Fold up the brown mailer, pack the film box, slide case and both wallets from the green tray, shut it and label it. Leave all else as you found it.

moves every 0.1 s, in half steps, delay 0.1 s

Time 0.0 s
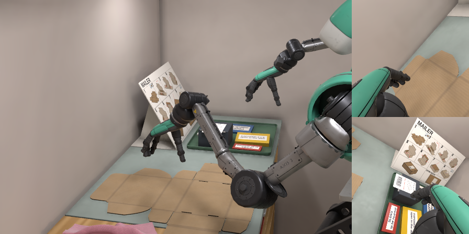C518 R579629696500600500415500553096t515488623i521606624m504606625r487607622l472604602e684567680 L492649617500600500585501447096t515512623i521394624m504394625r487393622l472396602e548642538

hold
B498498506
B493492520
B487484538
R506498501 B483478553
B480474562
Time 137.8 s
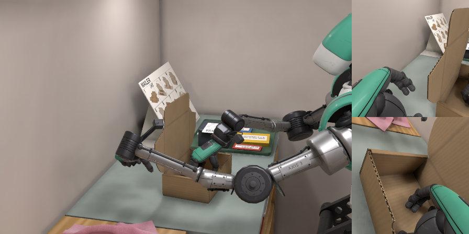C518 R521680634500600500403500474043t515517624i524575625m506575625r490540566l479539560e611652690 L476650604538581546554521418043t515482624i524425625m506424625r490460566l479461560e546638538

L510502528
R502522500 Lt503498501
Lt504497501
Rt502501500 L498500502i500499500
Rt503502501 L485500494500506500500t505496500
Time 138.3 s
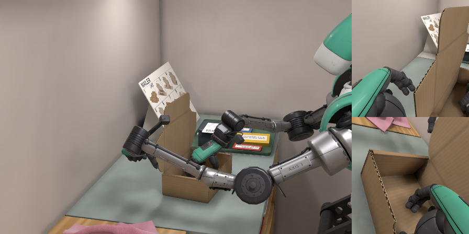C518 R521680634499600500403499474043t513517624i524575625m506575625r490540566l479539560e611652689 L479651612537581545554521418046t512486624i524425625m506424625r490460566l479461560e547641541

L475500488500510500500t505495500
Rm500501500 L483498506500508500500t504496500
Rt503501501 L504498527500504500500t500499500
L529502520t498501500
Rt504501500 L547506499t498502500
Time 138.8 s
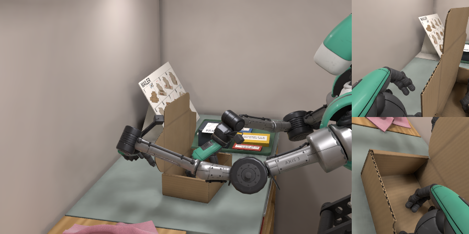C518 R521680634500600500403500474043t514518624i524576625m506576625r490540566l479539560e611652689 L478650614539581543549521416042t516481624i524424625m506424625r490460566l479461560e546638544

L552506489t499502500
L549502497
Rt504501501 L548492507t502504500
Ri500501501 L544482516t503505500
Rt505502501 L535470525t505505501
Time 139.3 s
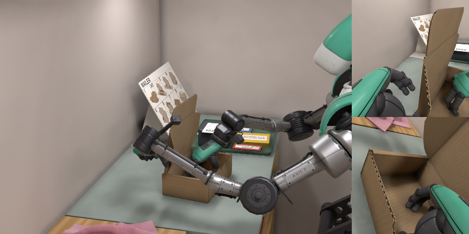C518 R521680634500600500403500474043t514517624i524575625m506576625r490540566l479539560e611652689 L489651613539581543549522416042t512480624i524424625m506424625r490460566l479461560e551647538

L524466530
L513476522t506501501
L505490511t504498500
Lt503489499i500503500m500503500r500500499l500499499
Ri499502500 Lt503482497i500507499m500506498r500500497l501500497
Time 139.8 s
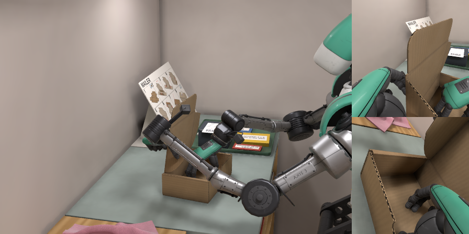C518 R521680634500600500403500474043t514517625i524575626m506576625r490540566l479539560e611652689 L495645618539581543549521416049t513487625i523423625m506424625r490460566l479461560e552648538

Lt503476496i500511499m500509498l501500497
Rt506503500 L499498504502498498500t504474494i499513498m500510497r500500497l501500497
L497500506503490490500t505469489i499519496m499512496r500500497l501500497
L495500509506482485500t504475491i499519495r500500497e509510491
Ri500502500 L494502511509478481500t504476490i498525492m499514495r500500497l500500498
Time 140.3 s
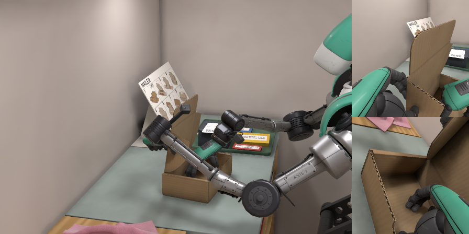C518 R521680634500600500403500474043t514518625i523576626m506576625r490540566l479539560e611652689 L495645618540580545552521417018t515465621i523428625m506436622r490460562l479461556e552649538

L495502509509476481500t503479491i498523492m500513496r500500497l500500498
Rt506502500 L495502507509476481500t502479490i498521493m500512497l500499498
Ri500501500 L495502507509476481500t502479490i498516495m500510498r500499498
L497504510509478481500t502476488i498515495m500510497l500499499
L498504514509478479500t502475488i498515495m500511497l500499499
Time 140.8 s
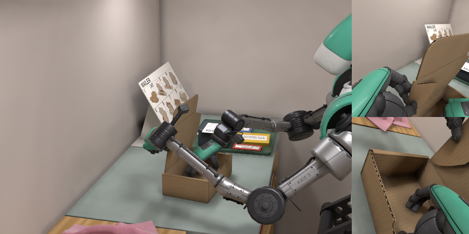C518 R521680634500600500403500474043t515518624i523576625m506576625r490540566l479539560e611652689 L494645621541570559571517431001t516459621i522442623m505445620r490460558l479460552e556653536

L498506516509478479500t502473487i498515494m500512496r499499499
L499508518509478479500i498515494m500513495l500499499
Rt506503500 L499508518509478481500
R502522498t506504500i501501500 L501510518509478479500i499516494m500515493r500499499
L501510518507478479500
